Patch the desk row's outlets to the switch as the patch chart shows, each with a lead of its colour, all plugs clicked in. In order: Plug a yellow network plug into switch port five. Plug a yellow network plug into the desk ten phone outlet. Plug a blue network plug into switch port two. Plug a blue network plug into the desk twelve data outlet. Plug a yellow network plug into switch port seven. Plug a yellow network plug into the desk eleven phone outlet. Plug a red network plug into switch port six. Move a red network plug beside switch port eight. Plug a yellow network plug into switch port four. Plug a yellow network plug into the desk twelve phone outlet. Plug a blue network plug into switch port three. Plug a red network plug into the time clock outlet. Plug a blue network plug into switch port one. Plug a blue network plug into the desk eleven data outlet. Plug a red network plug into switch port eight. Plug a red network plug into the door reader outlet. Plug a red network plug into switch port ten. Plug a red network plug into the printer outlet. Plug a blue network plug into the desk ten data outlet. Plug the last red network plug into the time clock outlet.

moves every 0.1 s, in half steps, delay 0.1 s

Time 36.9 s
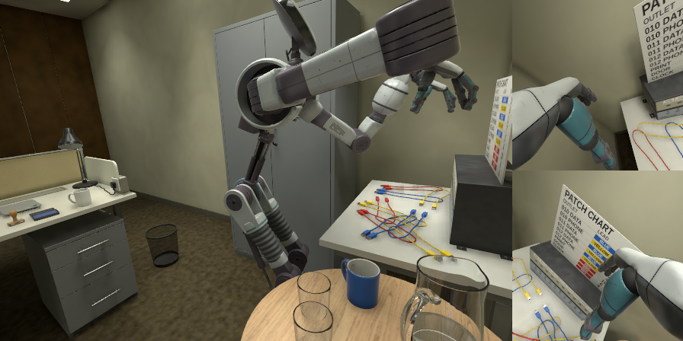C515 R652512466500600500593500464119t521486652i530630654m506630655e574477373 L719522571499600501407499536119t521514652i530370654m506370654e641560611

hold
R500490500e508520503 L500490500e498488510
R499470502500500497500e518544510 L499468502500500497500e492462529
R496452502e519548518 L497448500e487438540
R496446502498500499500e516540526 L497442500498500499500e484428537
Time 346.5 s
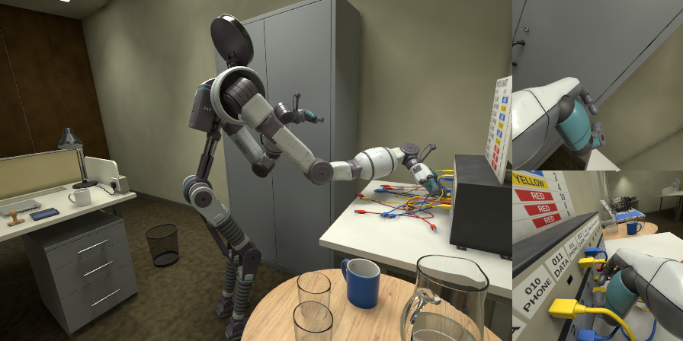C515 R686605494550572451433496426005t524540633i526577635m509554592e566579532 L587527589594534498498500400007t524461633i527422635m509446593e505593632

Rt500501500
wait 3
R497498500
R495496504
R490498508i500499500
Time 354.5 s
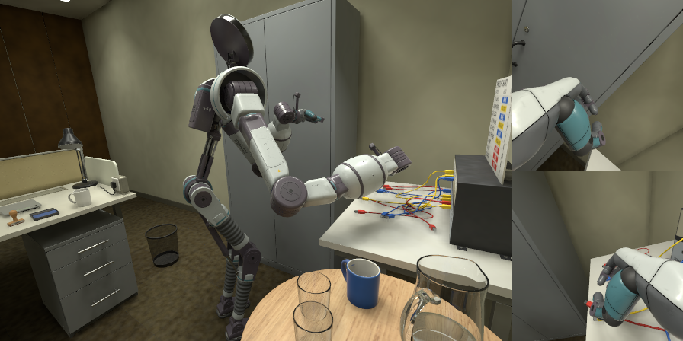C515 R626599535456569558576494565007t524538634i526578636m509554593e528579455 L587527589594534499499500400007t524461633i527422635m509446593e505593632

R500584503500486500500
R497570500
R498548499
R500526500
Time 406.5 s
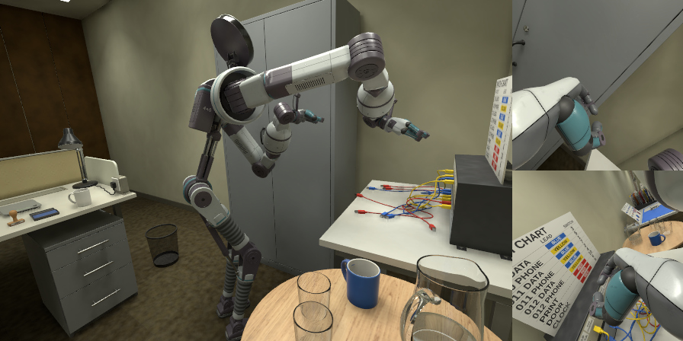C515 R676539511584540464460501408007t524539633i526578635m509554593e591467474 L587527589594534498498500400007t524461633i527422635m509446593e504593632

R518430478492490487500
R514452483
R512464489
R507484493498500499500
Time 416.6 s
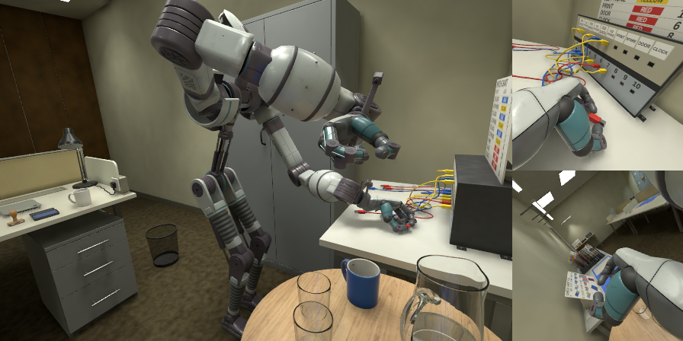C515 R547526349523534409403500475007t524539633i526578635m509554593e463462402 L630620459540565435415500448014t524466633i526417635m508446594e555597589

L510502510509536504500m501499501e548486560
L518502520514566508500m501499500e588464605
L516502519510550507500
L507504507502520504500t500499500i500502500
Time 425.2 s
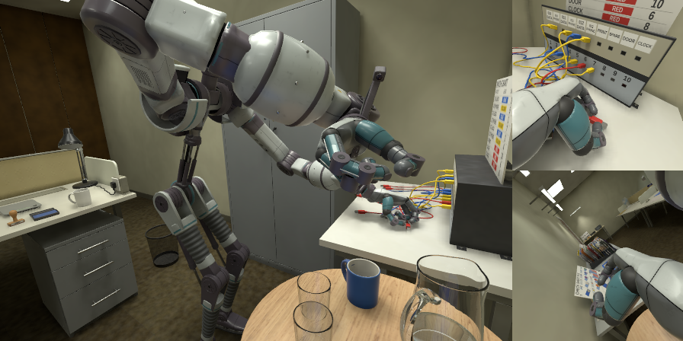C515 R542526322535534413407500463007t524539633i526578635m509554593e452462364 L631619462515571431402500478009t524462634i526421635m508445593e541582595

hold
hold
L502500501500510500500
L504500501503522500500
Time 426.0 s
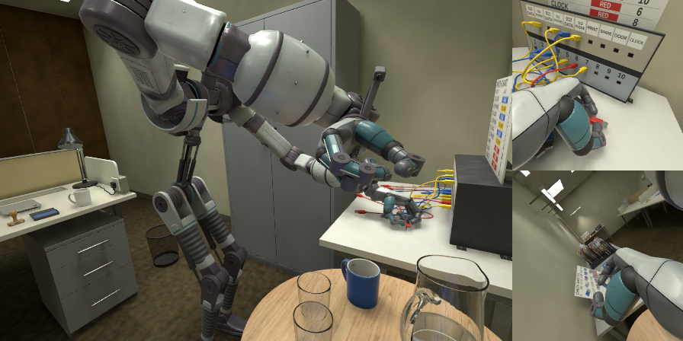C515 R542526322535534413407500463007t524539633i526578635m509554593e452462364 L632619462502572431400500498009t524463634i526421635m508445593e549573600

L506500502502526501500
L506500502502526501500e547440516
L506500502502526501500
L505502503502524501500
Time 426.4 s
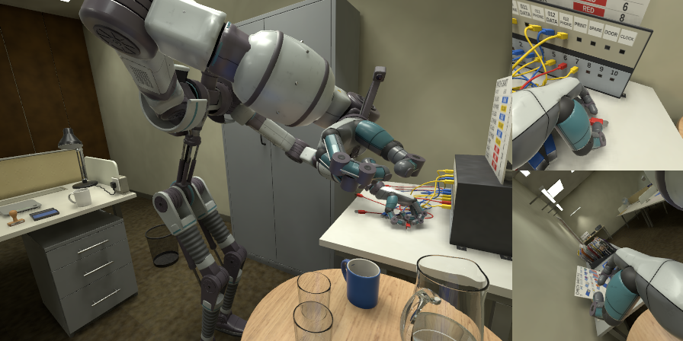C515 R542526322535534413407500463007t524539633i526578635m509554593e452462364 L632619462489573432401500517009t524463634i526421635m508445593e558562603

L505508503500516500500
L502516504500506500500
hold
L502502501
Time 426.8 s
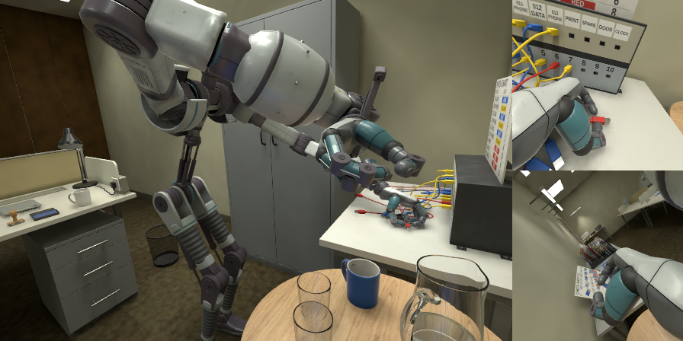C515 R542527322535534413407500463007t524539633i526578635m509554593e452462364 L632622462482573434403500526009t524462633i526421635m508445593e561558603

hold
Lt500497500i501503500
Lt500496500i501505500
Lt500496500
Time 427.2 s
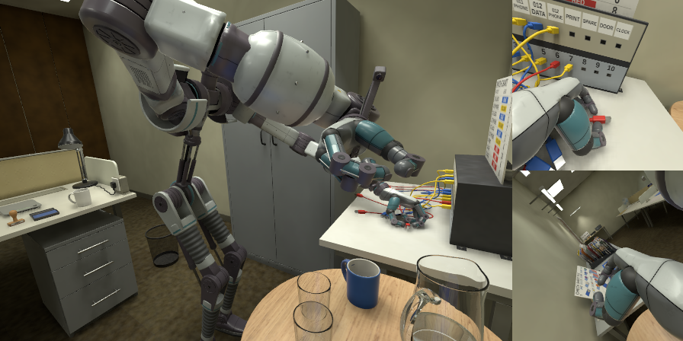C515 R542526322535534413407500463007t524539633i526578635m509554593e452462364 L632622463482573434403500526007t524461634i527422635m508445593e561558603

Lt500497500i500505500
Lt500497500i500505500
Li500505500
Lt500494497i501507497m500500499
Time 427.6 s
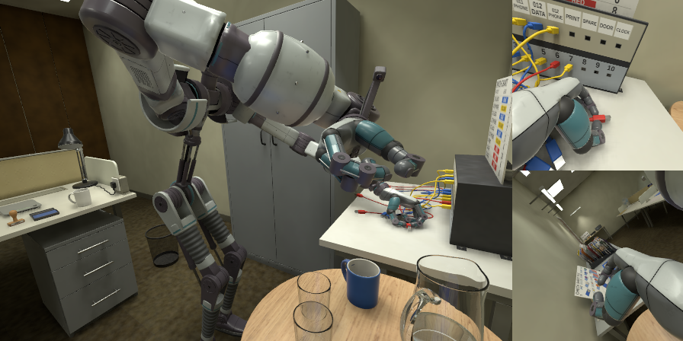C515 R542526322535534413407500463007t524539633i526578635m509554593e452462364 L632622463483573434403500526001t524458634i527428636m508445593e561558603

Lt502485492i503514492m500501496
Lt502479489i504519488
Lm500500496
Lt502480489m501500496
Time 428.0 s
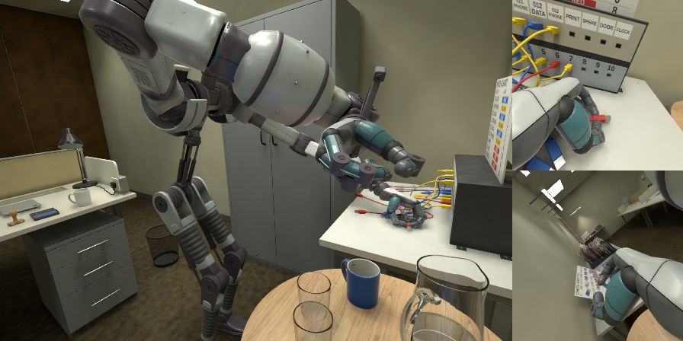C515 R542526322535534413407500463007t524539633i526578635m509554593e452462364 L632622463482573434403500526000t525457633i528429635m508446589e561558603

Lm501500496
Lm500500496
hold
Lm500500496
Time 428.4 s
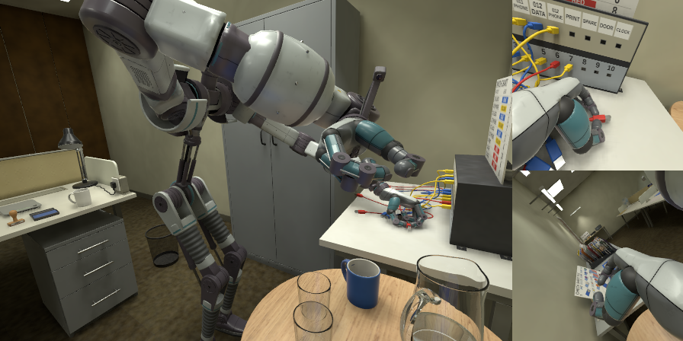C515 R542526322535534413407500463007t524539633i526578635m509554593e452462364 L632622463483573434403500526000t525457633i528429636m509446584e561558603

L497486498
L492460497m500499497
L489436492501496506500e509482511
L485424487505488513500e513478502
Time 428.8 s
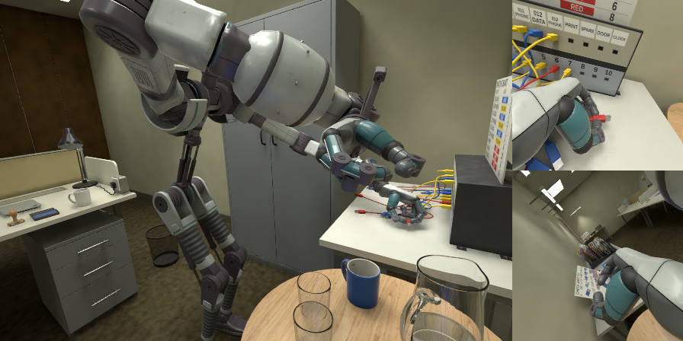C515 R542526322535534413407500463007t524539633i526578635m509554593e452462364 L631614462482573434403499524000t525457633i528429636m509445580e562556605

L487428484507480525500m500499499
L491446484509472536500
L498462486509466543500
L499468487505466545500
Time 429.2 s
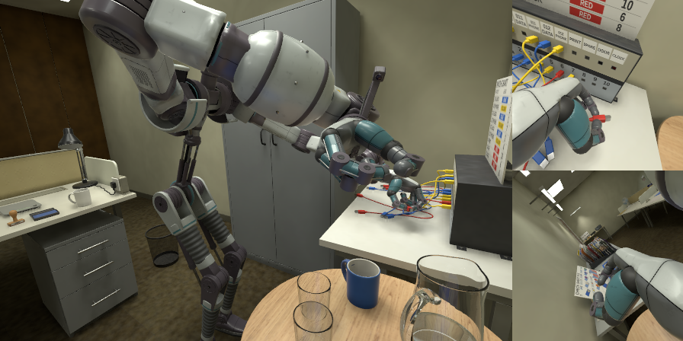C515 R542526322535534413407500463007t524539633i526578635m509554593e452462364 L629601459478572434403474504000t525456633i528429636m509444579e565554600

L498472489502466546500e518486464
L500474490502464546500
L502472490500464546500
L502478490495466545500
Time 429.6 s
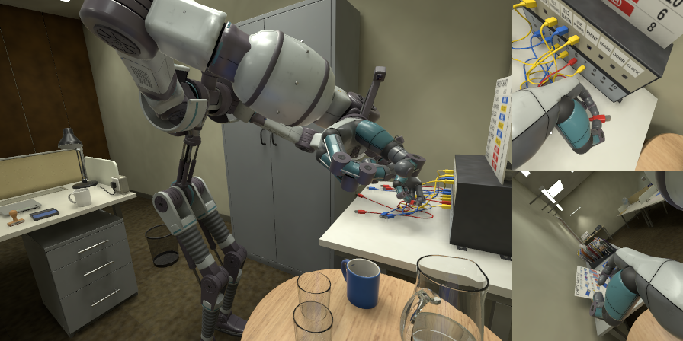C515 R542526322535534413407500463007t524539633i526578635m509554593e452462364 L629595456474563427420443479000t525456633i528429636m509444579e567552593

L504478491492466543500
L506480492489466544500
L507480490486466544500
L511480491485464543500e498506482
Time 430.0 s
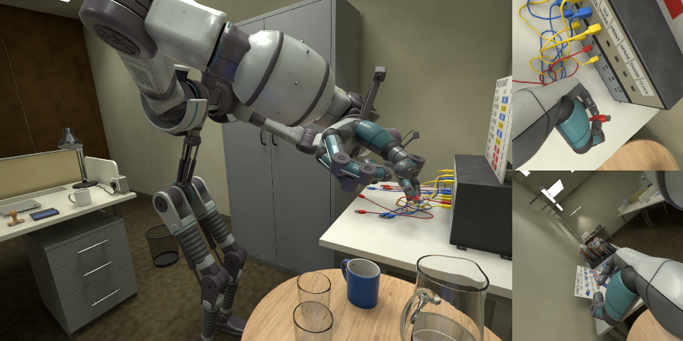C515 R542526322535534413407500463007t524539633i526578635m509554593e452462364 L630589454476548415451419468000t525456633i528429636m509444579e567554587

L514482490483464539500
L516486491479466537500
L513492495482474529500
L509494497491488513500
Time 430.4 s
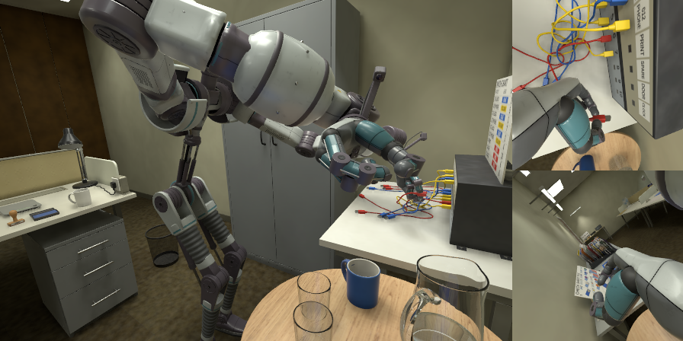C515 R542527322535534413407500463007t524539633i526578635m509554593e452462364 L634585452488530406482406472000t525456633i528429636m509444579e565557585

L503498500498498503500
hold
hold
hold
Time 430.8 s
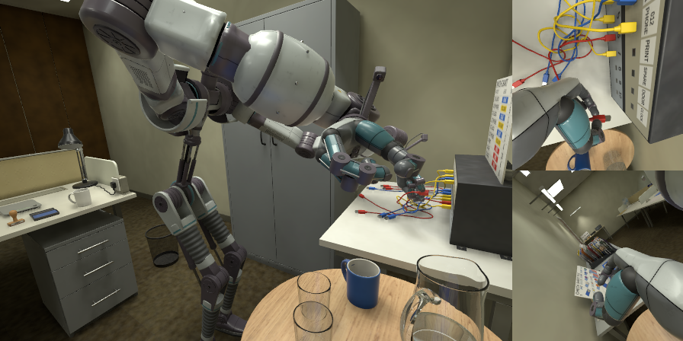C515 R542526322535534413407500463007t524539633i526578635m509554593e452462364 L634585451488529405484405473000t525456633i528429636m509444579e565557585

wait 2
L515500496493496510500
L531500495487492522500
L537502492482490529500
L537502489481488528500
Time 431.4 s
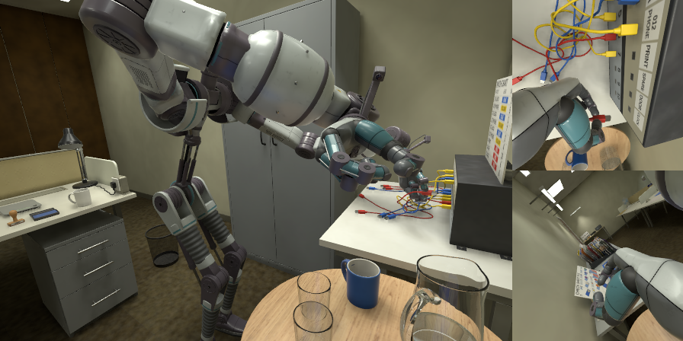C515 R542526322535534413407500463007t524539633i526578635m509554593e452462364 L638585451489522403496402479000t525456633i528429636m509444579e565558580

L533502484485492521500
L530500485492496511500
L517496490
L505500496500498500500
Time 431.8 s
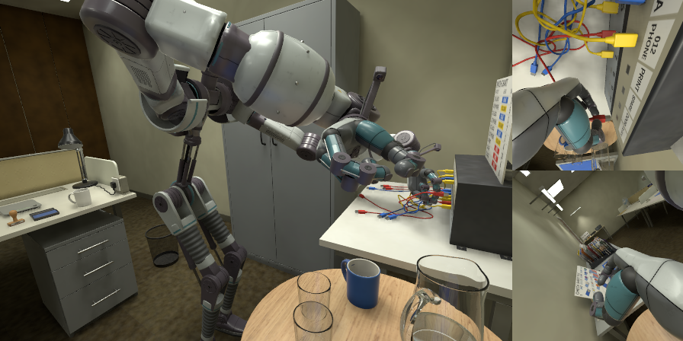C515 R542526322535534413407500463007t524539633i526578635m509554593e452461364 L645584447491511401510401488000t525456633i528429636m509444579e566557573

hold
hold
hold
hold
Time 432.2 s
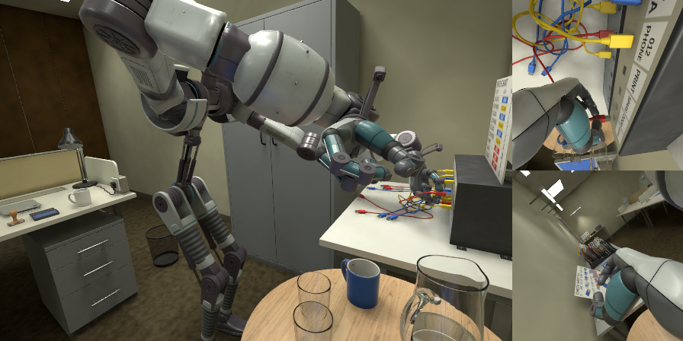C515 R542526322535534413407500463007t524539633i526578635m509554593e452462364 L646585447492511401510401488000t525456633i528429636m509444579e566557573

hold
hold
hold
hold
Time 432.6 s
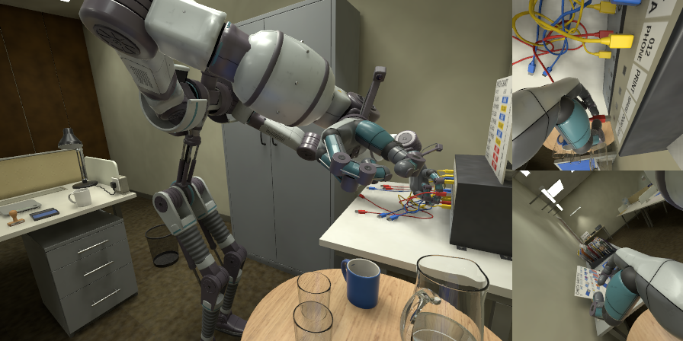C515 R542526322535534413407500463007t524539633i526578635m509554593e452462364 L646585447492511401510401488000t525456633i528429636m509444579e566557573

hold
L502500497
L507500493
L509500491499500502500
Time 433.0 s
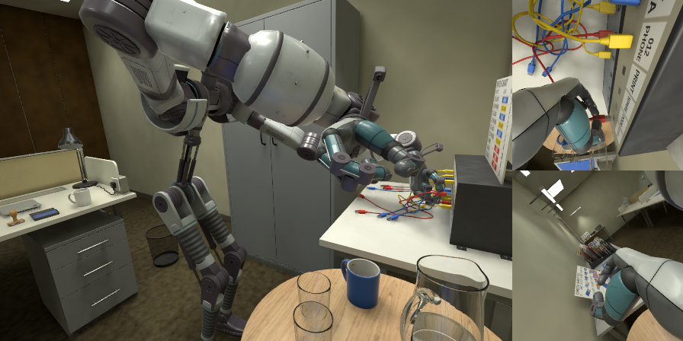C515 R542526322535534413407500463007t524539633i526578635m509554593e452462364 L646585447492511401510401488000t525456633i528429636m509444579e566557572

L507500493
L506500495
L508500496
L505500496
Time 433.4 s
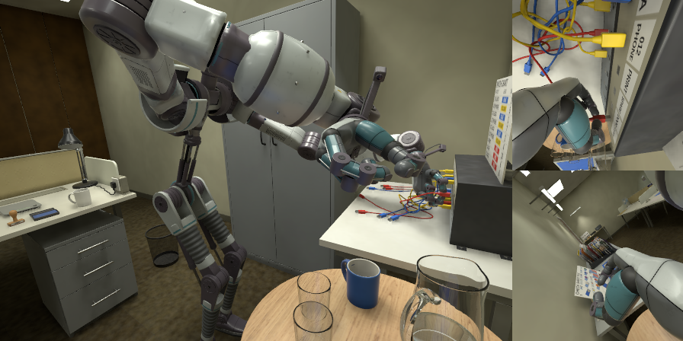C515 R542526322535534413407500463007t524539633i526578635m509554593e452462364 L648585445492511401511401489000t524456633i528429636m509444579e566556569

hold
hold
hold
hold
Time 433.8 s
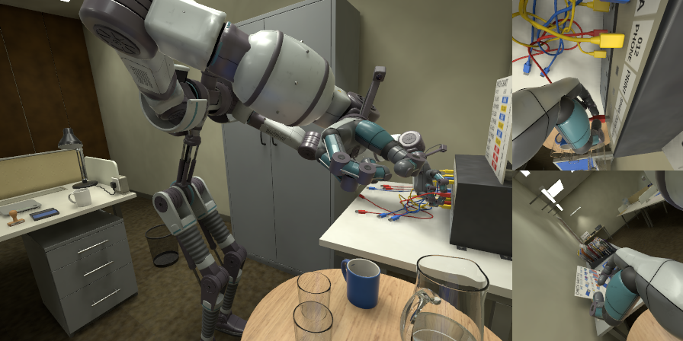C515 R542526322535534413407500463007t524539633i526578635m509554593e452462364 L648585445492511401511401489000t524456633i528429636m509444579e566556569

hold
hold
hold
L504498498
L506498495
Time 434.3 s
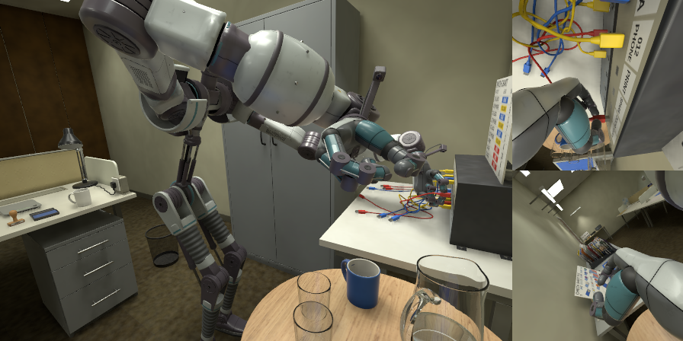C515 R542526322535534413407500463007t524539633i526578635m509554593e452462364 L648585445492511401511401489000t524456633i528429636m509444579e567555569

L510498492
L511498491
L511498491
L511498491
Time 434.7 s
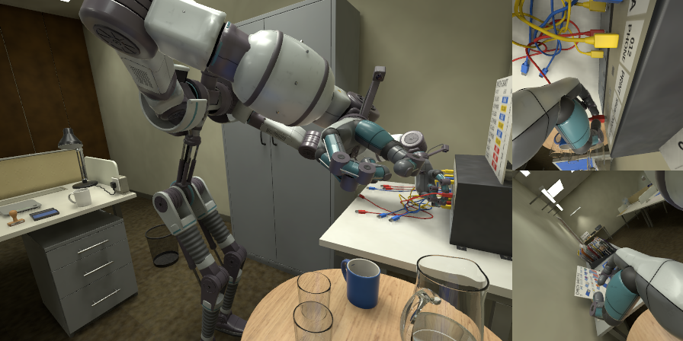C515 R542526322535534413407500463007t524539633i526578635m509554593e452462364 L650585444492511401511401489000t522456633i527428636m509444579e567554567

L514498490
L515498489
L512498489
hold
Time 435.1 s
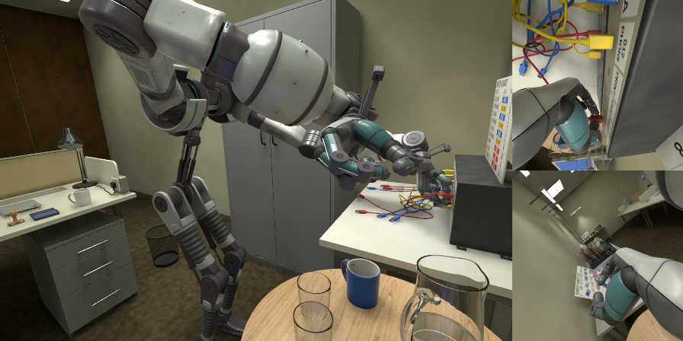C515 R542526322535534413407500463007t524539633i526578635m509554593e452462365 L651585444492511401511401489000t520455632i527428636m509444579e568553565

L509498491
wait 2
L505498493
L503498495t506486493i503516491
Lt502495498i501506497
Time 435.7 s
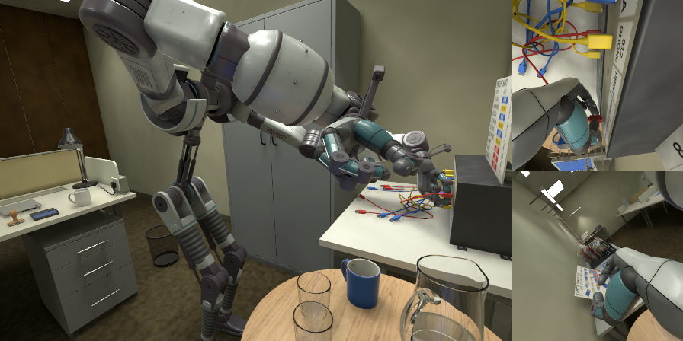C515 R542526322535534413407500463007t524539633i526578635m509554593e452462364 L651585443492511401511401489000t520455632i528428636m509444579e567553565

Lt499500500i499500500
Lt499501500i498499500
Lt500502500i499499500
Li499499500
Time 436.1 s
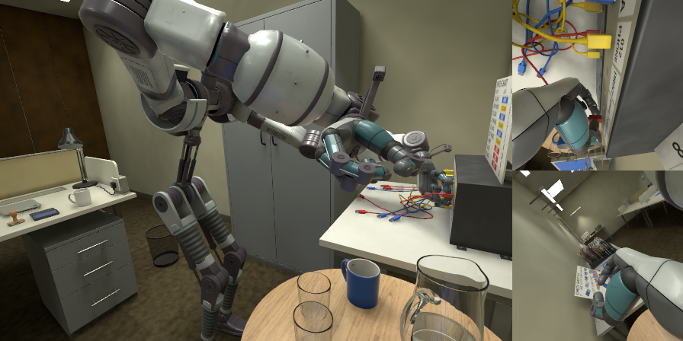C515 R542526322535534413407500463007t524539633i526578635m509554593e452462364 L651585443492510401511401489000t519456632i528426636m509444579e568553564

Lt500504500i499497499
hold
Lt500502500
Lt501500500i499499500m500501503
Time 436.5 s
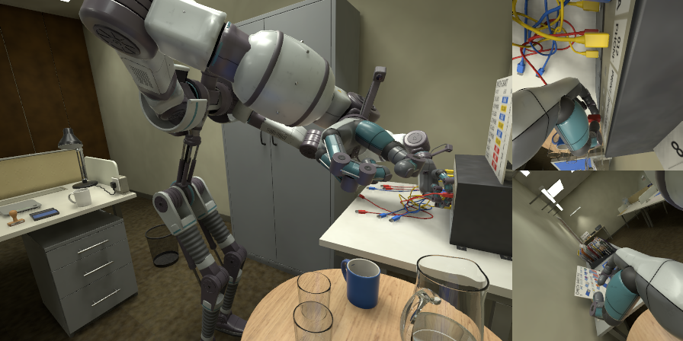C515 R542526322535534413407500463007t524539633i526578635m509554593e452462364 L651584443492511401511401489005t519459632i527423636m509444579e568553564

Lt503500501m500502508
Lt503500501m500502509
Lt503500501m500500509
hold
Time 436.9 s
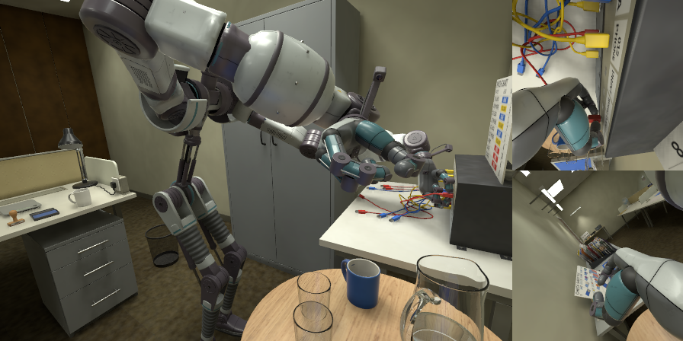C515 R542526322535534413407500463007t524539633i526578635m509554593e452462364 L651585443492511401511401489005t522460633i526423636m509446587e568553564

Li500501500m500499504
hold
Lm500500502
L496500502
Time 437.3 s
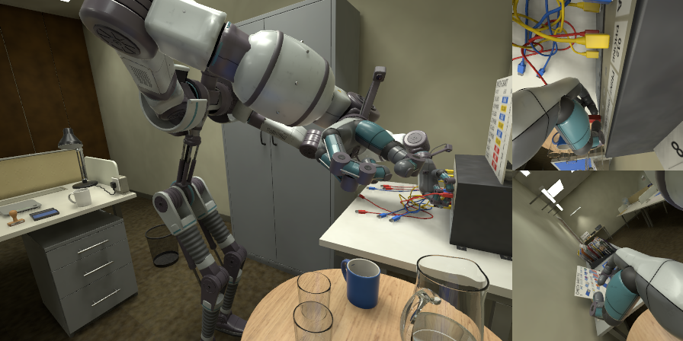C515 R542526322535534413407500463007t524539633i526578635m509554593e452462364 L651584443492511401511401489005t523459633i526424636m509445592e568553564

L492500504
L487500508e500506522
L482498512
L480500515t501501500
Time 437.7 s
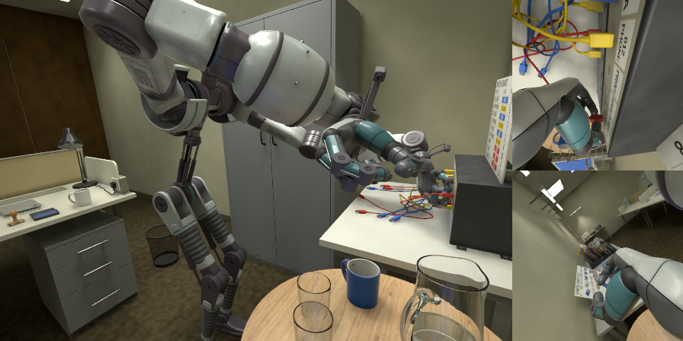C515 R542527322535534413407500463007t524539633i526578635m509554593e452462364 L649584444492511401510401488004t524459633i526424636m509446593e567554569

L481500513m499500501
L486500510
hold
hold
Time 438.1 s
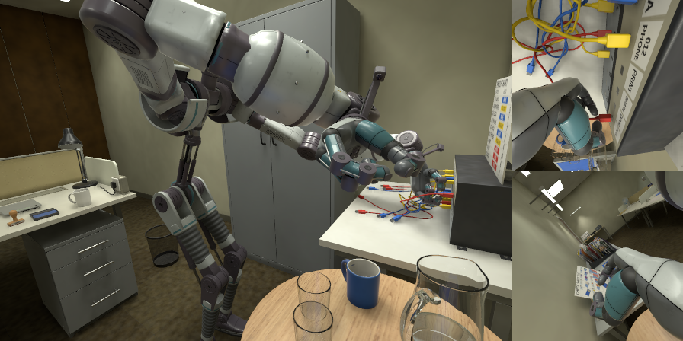C515 R542526322535534413407500463007t524539633i526578635m509554593e452462364 L646584447492511401510401489005t524460633i526424636m508446594e566556572

hold
hold
Lm501499500
hold
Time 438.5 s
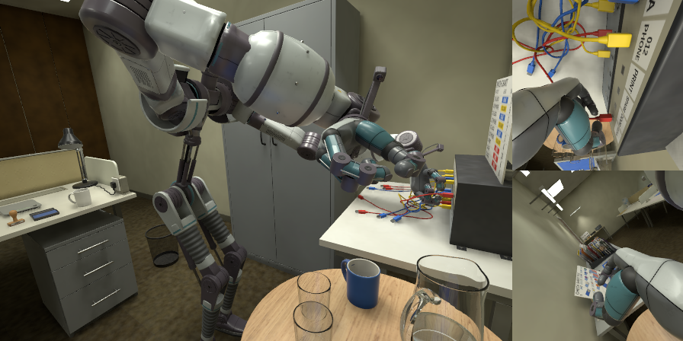C515 R542526322535534413407500463007t524539633i526578635m509554593e452462364 L646584447492511401511401489005t524460633i526424636m508446594e566556572

hold
hold
Lm500500499
L500500503t500498500i500502500
Lt500495500i501505500
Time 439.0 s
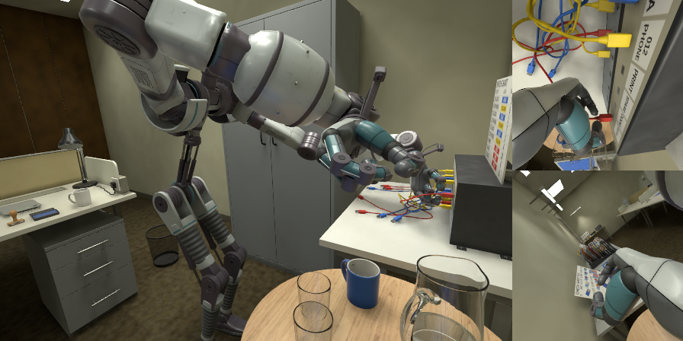C515 R542526322535534413407500463007t524539633i526578635m509554593e452462364 L646584447492511401511401489005t524460633i526424636m509445593e566556572

L498500503i501505500
Lt500496500i501505500
Lt500497500i501505500
L500500500t499497500i500505500
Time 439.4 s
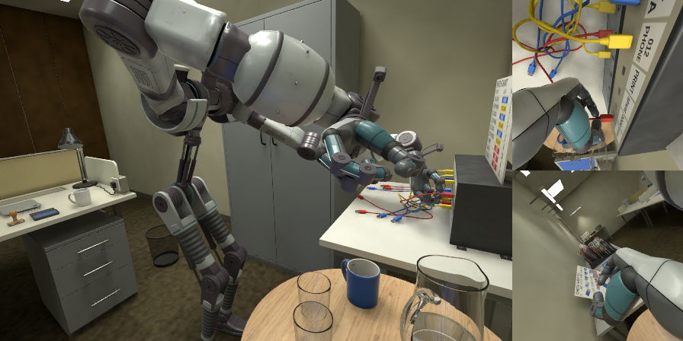C515 R542526322535534413407500463007t524539633i526578635m509554593e452462364 L646585447492511401511401489000t524455633i527430636m509445593e566557573

Lt500501500i500500499
Lt501493497i501508496m500500499
Lt502487493i503514492m500501496
Lt501490495i502511495
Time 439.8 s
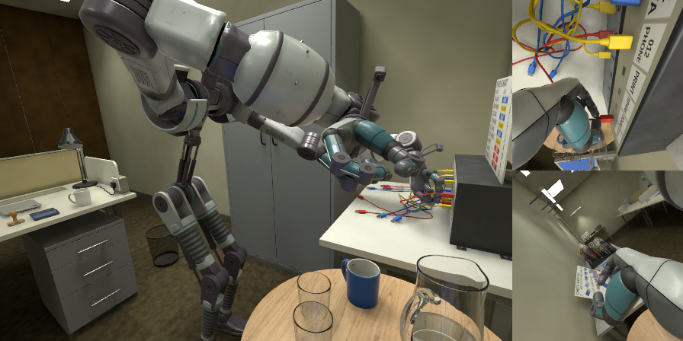C515 R542526322535534413407500463007t524539633i526578635m509554593e452462364 L646585447492511401511401489000t524455633i527431636m509445592e566557573

Lt501490495i501511494m500500496
Lt501488494i500513492m500500496
Lt502491496i501510495m500500496
L503500495i502510494m500500496
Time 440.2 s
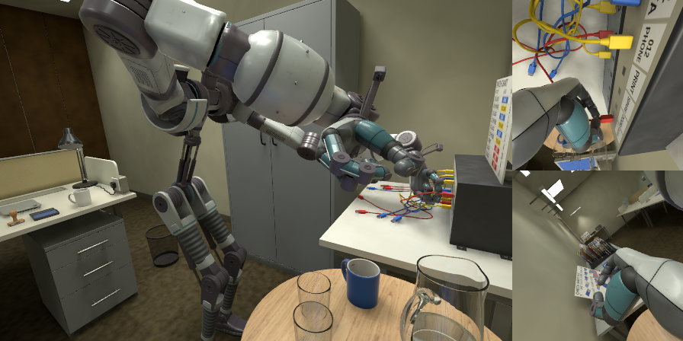C515 R542526322535534413407500463007t524539633i526578635m509554593e452462364 L646584447492510401510401489000t523453633i527432636m509446586e566557573

L507498493t503489495i503512493m500500496
L510496490t503486493i503514491m500500496
L514496488t503485492i502516490m500500496
L514494488t503483490i501518488m500499497
